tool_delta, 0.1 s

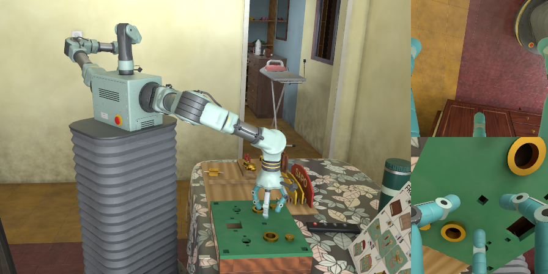R 217 606 1100, 0 100 0, -97 0 -23, 55, tips 0 -35 146, 31 18 146, -31 17 147. L -465 399 2139, 0 100 0, 73 0 -68, 142, tips 0 82 147, 71 -41 147, -71 -41 147. Base. Camera 737, 0 30 95, 100 -1 0

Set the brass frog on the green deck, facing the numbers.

R417478500501499502501t500500500i499500500m500500500 L500500500500500500500 B500500500
